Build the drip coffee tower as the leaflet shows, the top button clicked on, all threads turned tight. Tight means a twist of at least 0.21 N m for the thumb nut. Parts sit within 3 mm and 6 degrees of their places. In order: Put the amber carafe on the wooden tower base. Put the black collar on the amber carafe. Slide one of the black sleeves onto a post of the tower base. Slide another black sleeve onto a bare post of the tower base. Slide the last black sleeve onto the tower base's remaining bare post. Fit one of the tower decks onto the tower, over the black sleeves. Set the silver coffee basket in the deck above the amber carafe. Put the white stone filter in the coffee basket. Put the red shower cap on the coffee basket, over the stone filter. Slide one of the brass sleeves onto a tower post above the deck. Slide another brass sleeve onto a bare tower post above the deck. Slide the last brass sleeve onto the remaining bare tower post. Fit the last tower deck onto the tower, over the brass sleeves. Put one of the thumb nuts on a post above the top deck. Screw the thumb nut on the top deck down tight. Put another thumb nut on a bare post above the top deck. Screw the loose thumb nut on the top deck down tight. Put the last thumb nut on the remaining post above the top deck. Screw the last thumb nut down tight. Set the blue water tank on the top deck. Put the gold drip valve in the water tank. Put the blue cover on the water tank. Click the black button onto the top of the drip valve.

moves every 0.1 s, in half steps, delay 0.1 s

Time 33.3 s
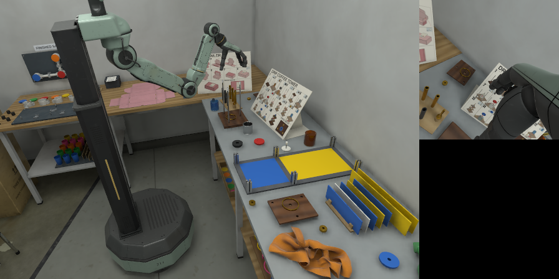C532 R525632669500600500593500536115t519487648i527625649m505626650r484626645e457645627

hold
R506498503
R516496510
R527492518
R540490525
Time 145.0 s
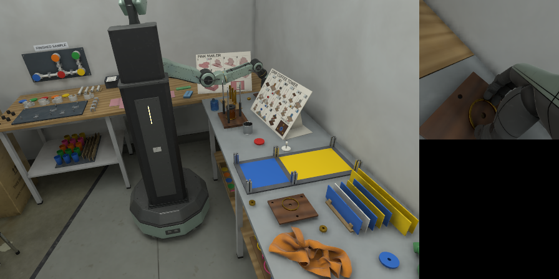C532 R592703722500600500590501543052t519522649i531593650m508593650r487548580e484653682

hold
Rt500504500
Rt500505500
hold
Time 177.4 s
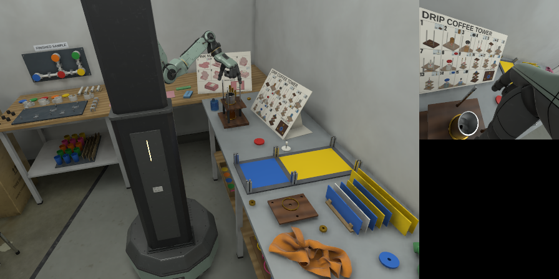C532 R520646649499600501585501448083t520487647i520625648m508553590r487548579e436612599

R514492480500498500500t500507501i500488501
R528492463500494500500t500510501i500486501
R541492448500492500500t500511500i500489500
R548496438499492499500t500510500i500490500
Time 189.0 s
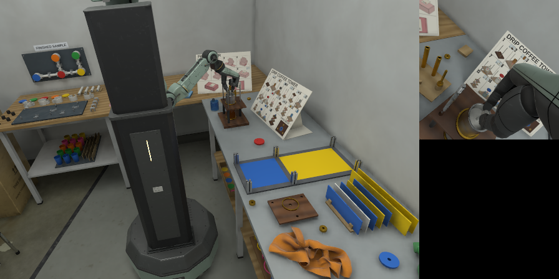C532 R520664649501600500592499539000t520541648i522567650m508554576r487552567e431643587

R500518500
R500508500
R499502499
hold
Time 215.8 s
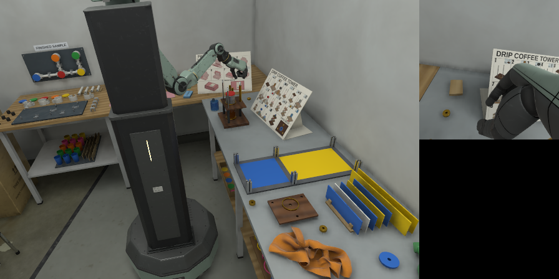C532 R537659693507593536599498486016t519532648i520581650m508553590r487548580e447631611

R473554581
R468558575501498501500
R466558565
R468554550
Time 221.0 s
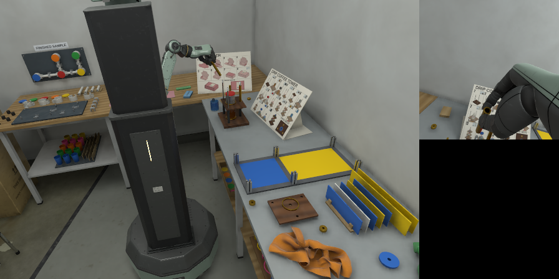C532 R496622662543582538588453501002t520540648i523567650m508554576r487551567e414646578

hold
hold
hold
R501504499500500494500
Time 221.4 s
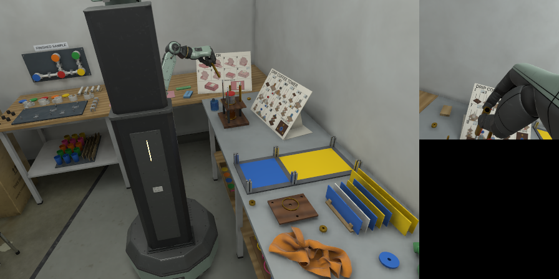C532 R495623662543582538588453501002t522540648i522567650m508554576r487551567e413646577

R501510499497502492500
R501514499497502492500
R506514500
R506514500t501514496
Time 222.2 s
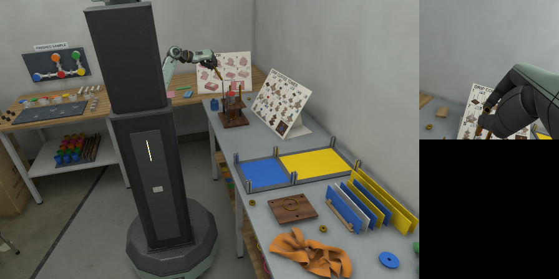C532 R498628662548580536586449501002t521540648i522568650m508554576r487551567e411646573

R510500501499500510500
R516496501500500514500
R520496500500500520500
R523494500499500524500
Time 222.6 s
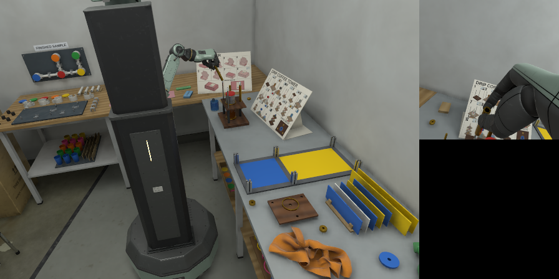C532 R501628662538585536591458501002t521540648i522568650m508554576r487551567e415646579

R525492500499500527500t500513496
R525496500500500528500
R525500500499500527500
R528502500499500527500
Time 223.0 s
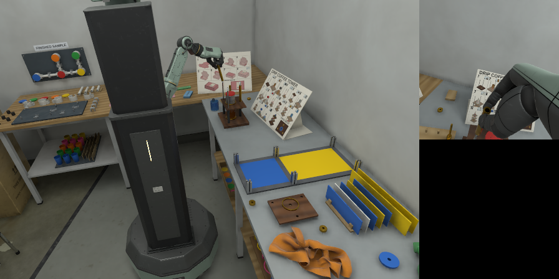C532 R506628662520591536598478501001t520540648i522568650m508554576r487551567e425644589

R528500500500500525500
R521500499499500521500
R513500499500500514500
hold
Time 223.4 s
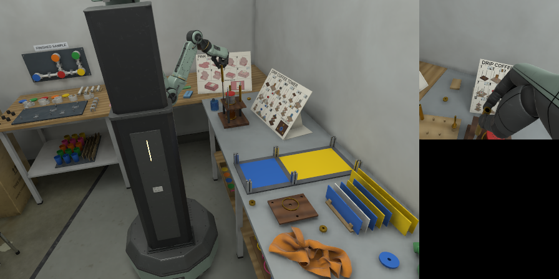C532 R510628662505593536600494502001t520540648i522568650m508554576r487551567e434641595

R500498500
hold
hold
R501518501499500501500
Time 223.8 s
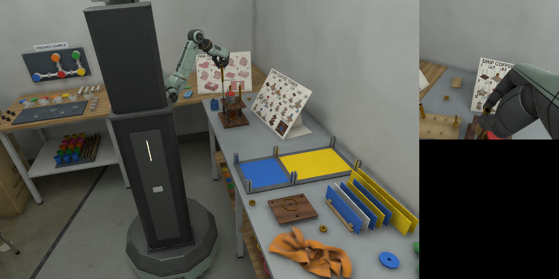C532 R510628662505593536600494501001t520540648i522568650m508554576r487551567e435641595

R500538500
R500560500
R499576499
R499586499
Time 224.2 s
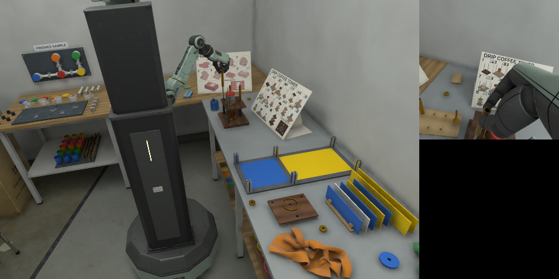C532 R510641662504594535600495502001t520540648i522568650m508554576r487551567e429643590

R499582499
R500566500
R500546500
R499528499
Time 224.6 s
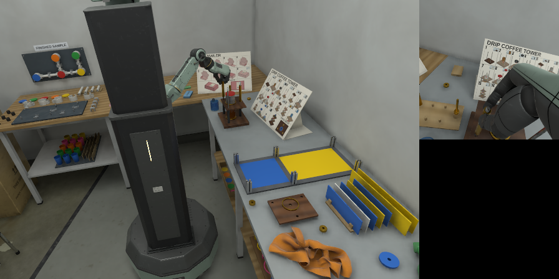C532 R510656662504593535600495502001t520540648i522568650m508554576r487551567e423645584

R499518499
hold
hold
hold
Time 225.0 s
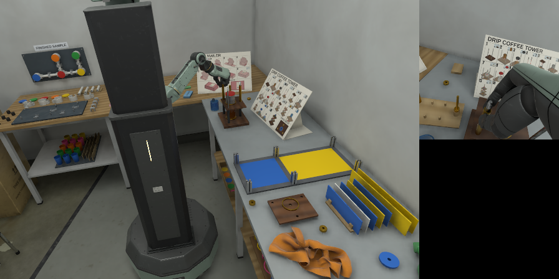C532 R510658662504593535600495502001t520540648i522568650m508554576r487551567e422645583

R500500500t500507498i501492497
Rt501500500i500499500
Rt500499500i500501500
hold
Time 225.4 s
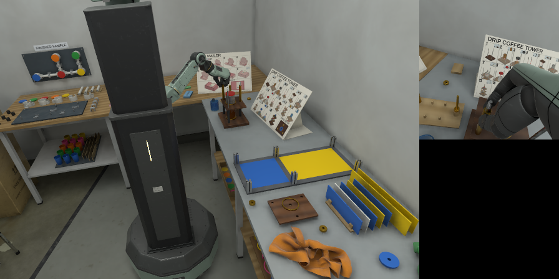C532 R510658662504593535600495501004t520539648i522569651m508554576r487551567e422645583

Rt500499500i500501500
hold
Rt500495500i499505500m500500501r500500501
Rt500492500i499511499m500501504r500498506
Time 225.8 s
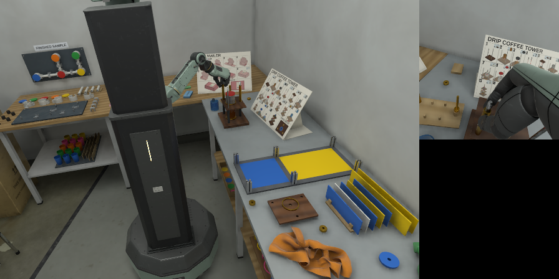C532 R510658662504593535600495501006t520537648i522571651m508554576r487551567e422645583

Ri499509499m500498508
Rt499497500m500499505r500499506
Rt500501500m500499507r500499507
Rm499500506r500499506
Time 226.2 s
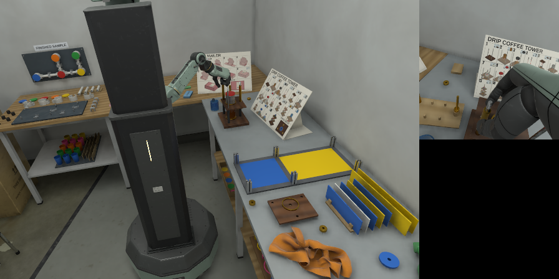C532 R510658662504593535600495502016t520531648i521580650m508553584r487549575e422645583

Rm500499505
R500498500m500500503r500500502
R500490497
R499476493
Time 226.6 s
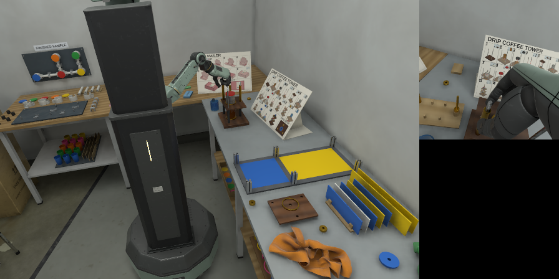C532 R510657662504593535600495502015t520532648i521580650m508552589r487548580e422645583

R500460489
R499448487
R500446497t500499500i500501500
R504454516
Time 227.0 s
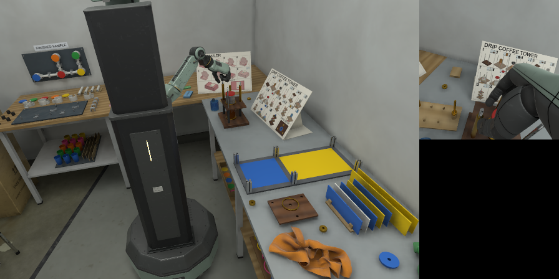C532 R510647660505593536600495501015t520532648i521580650m508552589r487548580e425644586

R509466537500498500500
R513476558501496501500
R517496574500496503500i499500500
R519518583500496503500
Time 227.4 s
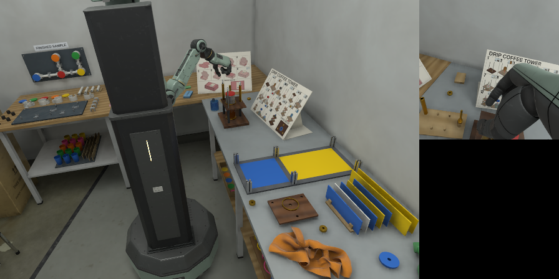C532 R512642671503593536600496504016t520531648i521581650m508553589r487548580e432641595

R520538588501496501500
R517548588501494501500
R516554586
R517558585503496500500
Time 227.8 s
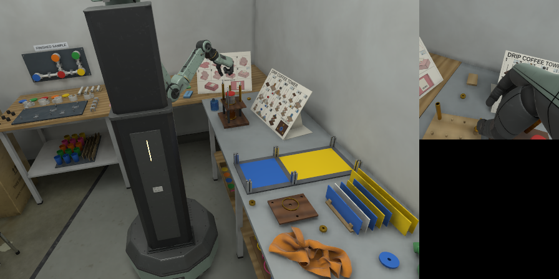C532 R516652691500594535600498507016t520532648i520581650m508553589r487548580e437637604

R519562583504496501500
R519562581503496500500
R517560579503496500500
R516558581501496501500
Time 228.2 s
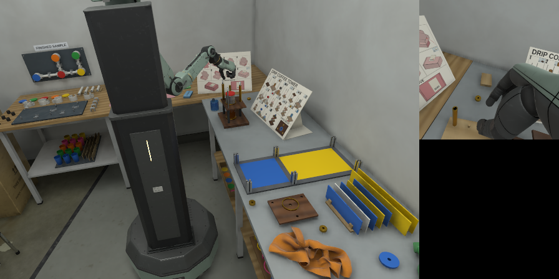C532 R520665709497593536599499510016t520532648i520581650m508553589r487548580e442632613

R516554575501496501500
R514546568503496500500
R511540554
R507532533
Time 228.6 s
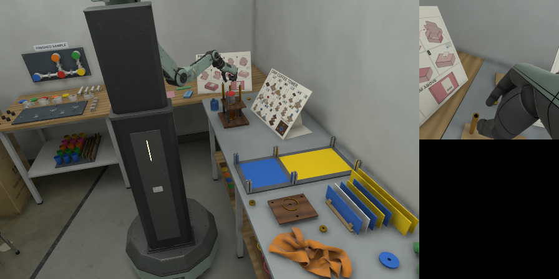C532 R523675724495593537599500513016t520532648i520581650m508553589r487548580e447624624

R504526516
R501522504
R500514500
hold
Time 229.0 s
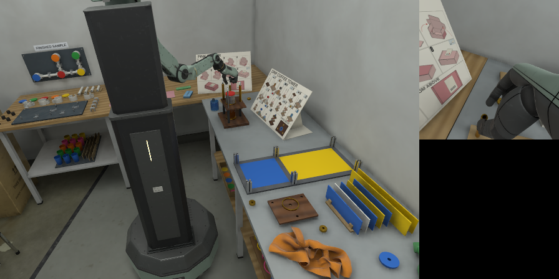C532 R524680726496593537599499513016t520532648i520581650m508553589r487548580e448622626

R500502500
hold
hold
R500510500500498500500
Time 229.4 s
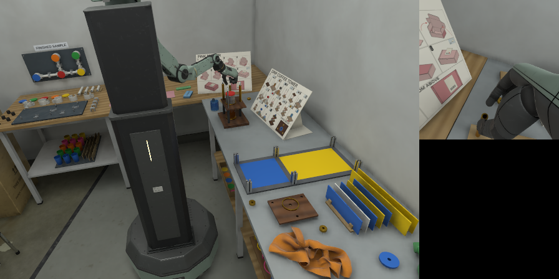C532 R524680726496593537599499513016t520532648i520581650m508553589r487548580e448622626

R499520499
R499526499
R499526501t500501500i500499500
R499518501t500504500i501496500
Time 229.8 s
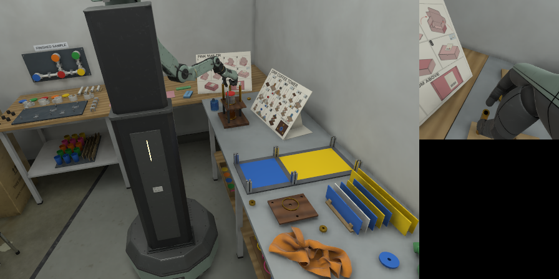C532 R524686726495593537599500514016t520532648i520581650m508553589r487548580e448622627

R500512500
Rt500504500i501496500
Rt500503500i500496500
R500500500t500503500i500496500
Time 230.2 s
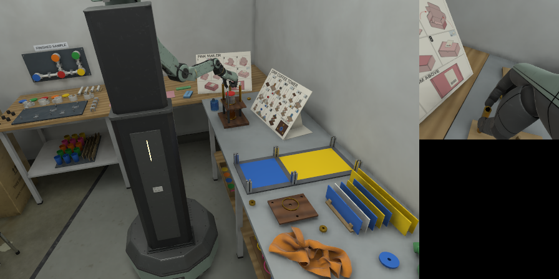C532 R524687726495593537599499514009t520536648i521576650m508553589r487548580e449621627

Rt500503500i500496500
Rt499503500i500496500
Rt499503500i500496500
Rt500503500i501496500
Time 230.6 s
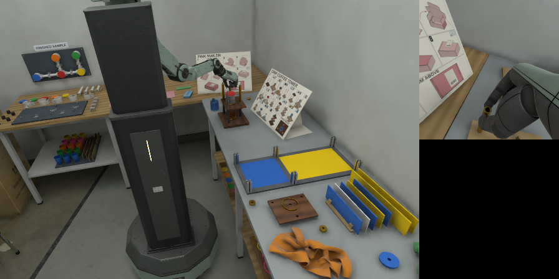C532 R524687726495593537599499514004t519539648i521572650m508553589r487548580e449621627

Rt501500500i500499500
Rt501505498i501495498m500500499r500500499
Rt501511497i501489496m500499496r500500496
R500498500t501515495i502486495
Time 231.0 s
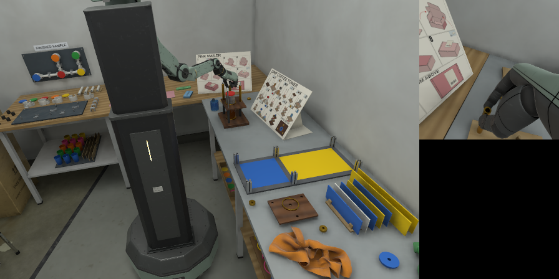C532 R524687726495593537599499514001t519541648i522570650m508552588r487549578e449621627

R500484500m500500496r500500496
R500468500m500500496r500500497
R503450503t503513496m500500496r500500497
R506434508m500500496r500500497
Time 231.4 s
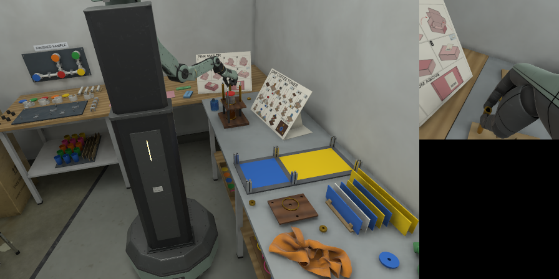C532 R524681726495593537599499514000t518542648i522569650m508552583r487549574e448622626

R513420518m500500496r500501497
R520414525
R523412528m500500496r500501497
R521410530
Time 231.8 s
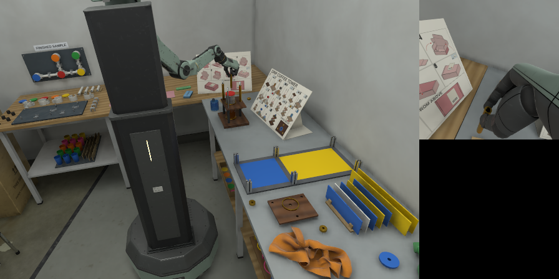C532 R528663731495593537599499514000t518542648i522569650m508552578r487550570e452616631

R521410530
R520412528m500502499r500501498
R518420527
R517430523
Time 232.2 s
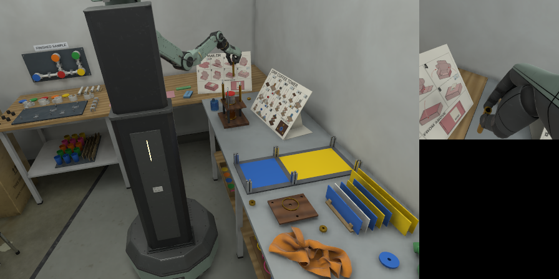C532 R532644738495593537599499514001t518542648i522569650m509554576r487551568e457606638

R511450517
R507466510
hold
R500496500
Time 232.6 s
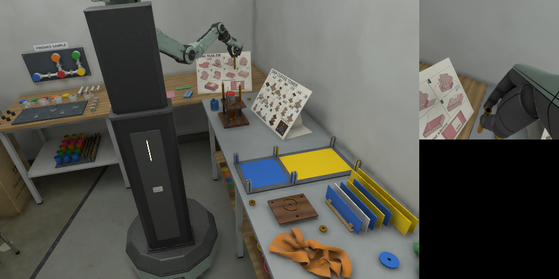C532 R534636740495593537599499514001t518542648i522569650m509554576r487551567e459601641

R500500500t504513496r500501500
hold
hold
B496500500
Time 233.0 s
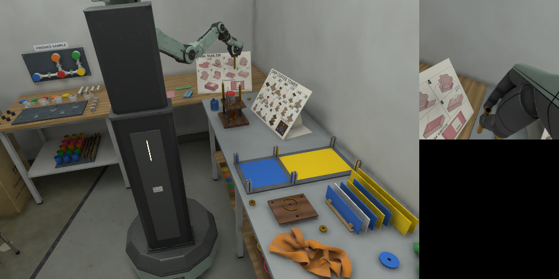C532 R534636740495593537599500514001t519542648i522569650m509554576r487552567e459601641

B489500500
B481500501
R501494493501500501500 B473500501
B466500501
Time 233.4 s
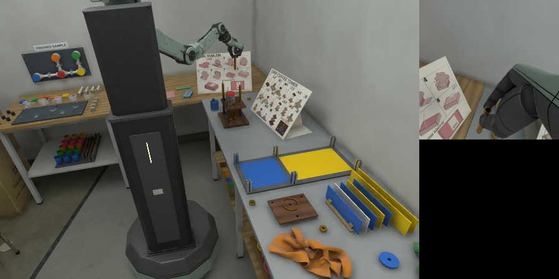C532 R535637733495593537599500514001t519542648i522569650m509554576r487552567e460601634

B460500501
B454500502
B449500502
B444500502
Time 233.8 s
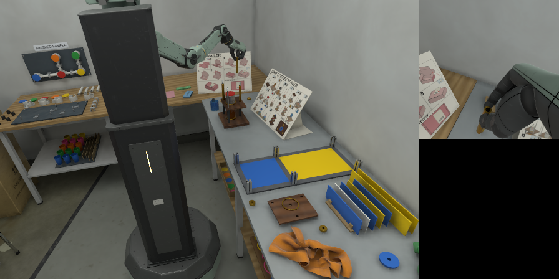C532 R538637714495593537599500515001t519542648i522569650m509554576r487552567e463601614

B441500502
B439500502
B438500503
B438500503
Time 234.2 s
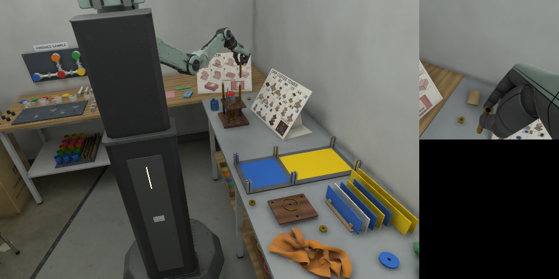C532 R541636688494593537599500515001t519542648i522569650m509554576r487552567e467601588

B439500502
B440500502
B443500502
B447500502
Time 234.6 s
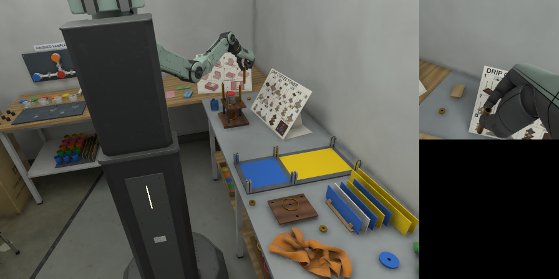C532 R545636663494593537599500516001t519542648i522569650m509554576r487552567e472601563

B452500502
B458500502
B464500501
B471500501
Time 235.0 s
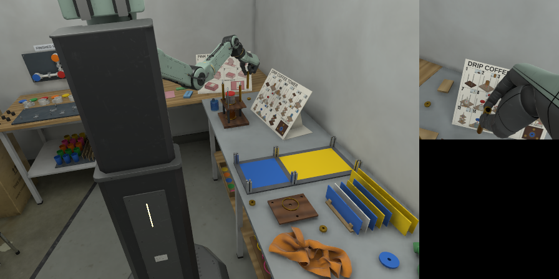C532 R547636645494593537599500516001t519542648i522569650m509554576r487552567e475601544

B478500501
B486500500
B493500500
hold
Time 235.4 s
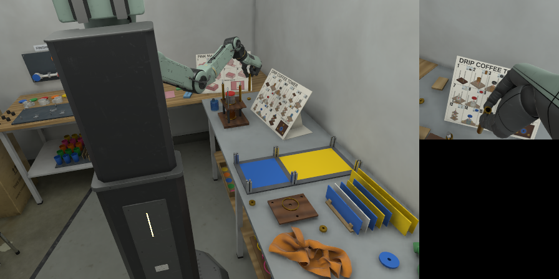C532 R548636638494593537599500516001t519542648i522569650m509554576r487552567e476601537

hold
hold
hold
hold
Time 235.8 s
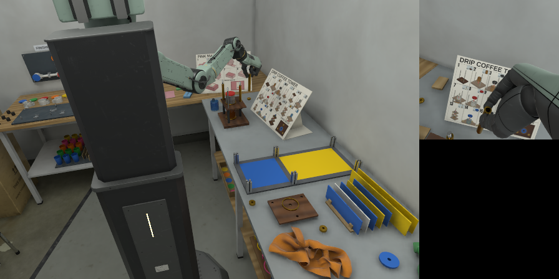C532 R548636639494593537599500516001t519542648i522569650m509554576r487552567e476601538

hold
hold
R487492499500500497500
R473480493501500493500
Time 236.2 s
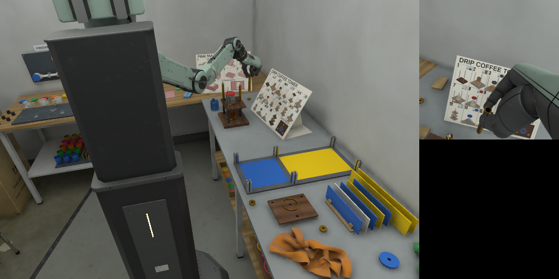C532 R548636638494593537599499516001t519542648i522569650m509554576r487552567e475602537

R455470489503500486500
R438460486504498482500
R422456485504498479500
R412458483504500476500
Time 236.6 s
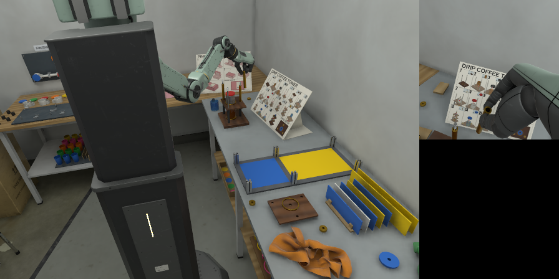C532 R535628635506591540598486517001t519542648i522569650m509554576r487552567e465613533

R405464482504500473500
R402468482504498473500
R404476480504498473500
R407486480503498475500t504513496
